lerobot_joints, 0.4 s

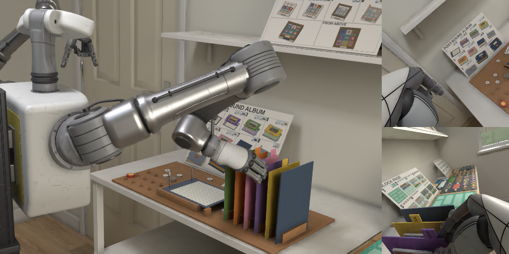R joints 109 48 -108 124 -126 100 17, 591 -195 205, 76 8 -65, 15 -99 5, 14, tips 16 36 135, 25 65 135, 6 66 135, -11 65 131. L joints -31 88 80 123 103 -99 27, 357 543 427, 0 0 -100, -100 0 0, 73, tips 9 10 133, 17 -111 135, 7 -47 81, -11 -43 72. Torso joints 669. Base. Camera -335 -1236 697, 54 80 -26, 84 -55 3
{"right_j1.pos": 108.7, "right_j2.pos": 48.3, "right_j3.pos": -107.7, "right_j4.pos": 124.3, "right_j5.pos": -126.1, "right_j6.pos": 100.3, "right_j7.pos": 17.5, "right_grip.pos": 13, "right_thumb_x.pos": 16.1, "right_thumb_y.pos": 35.6, "right_thumb_z.pos": 134.5, "right_index_x.pos": 24.6, "right_index_y.pos": 65.4, "right_index_z.pos": 135.1, "right_middle_x.pos": 6.4, "right_middle_y.pos": 65.6, "right_middle_z.pos": 135.0, "right_ring_x.pos": -11.2, "right_ring_y.pos": 65.4, "right_ring_z.pos": 131.4, "left_j1.pos": -30.6, "left_j2.pos": 87.8, "left_j3.pos": 80.2, "left_j4.pos": 122.8, "left_j5.pos": 103.1, "left_j6.pos": -98.7, "left_j7.pos": 26.9, "left_grip.pos": 70, "left_thumb_x.pos": 8.7, "left_thumb_y.pos": 10.1, "left_thumb_z.pos": 133.0, "left_index_x.pos": 16.8, "left_index_y.pos": -110.7, "left_index_z.pos": 134.8, "left_middle_x.pos": 6.6, "left_middle_y.pos": -47.2, "left_middle_z.pos": 80.6, "left_ring_x.pos": -11.0, "left_ring_y.pos": -43.2, "left_ring_z.pos": 71.6, "t1.pos": 669.5, "forward.pos": 0.0, "left.pos": 0.0, "turn_left.pos": 0.0}

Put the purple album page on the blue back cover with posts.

{"right_j1.pos": 107.6, "right_j2.pos": 47.7, "right_j3.pos": -108.2, "right_j4.pos": 122.4, "right_j5.pos": -127.4, "right_j6.pos": 99.2, "right_j7.pos": 17.0, "right_grip.pos": 13, "right_thumb_x.pos": 16.1, "right_thumb_y.pos": 36.0, "right_thumb_z.pos": 135.1, "right_index_x.pos": 24.6, "right_index_y.pos": 65.4, "right_index_z.pos": 135.1, "right_middle_x.pos": 6.4, "right_middle_y.pos": 65.7, "right_middle_z.pos": 135.0, "right_ring_x.pos": -11.2, "right_ring_y.pos": 65.4, "right_ring_z.pos": 131.4, "left_j1.pos": -30.6, "left_j2.pos": 87.7, "left_j3.pos": 80.3, "left_j4.pos": 122.8, "left_j5.pos": 103.1, "left_j6.pos": -98.8, "left_j7.pos": 26.9, "left_grip.pos": 70, "left_thumb_x.pos": 8.8, "left_thumb_y.pos": 10.0, "left_thumb_z.pos": 133.1, "left_index_x.pos": 16.7, "left_index_y.pos": -112.5, "left_index_z.pos": 134.8, "left_middle_x.pos": 6.2, "left_middle_y.pos": -46.9, "left_middle_z.pos": 80.7, "left_ring_x.pos": -11.0, "left_ring_y.pos": -43.2, "left_ring_z.pos": 72.3, "t1.pos": 669.5, "forward.pos": 0.0, "left.pos": 0.2, "turn_left.pos": 0.0}
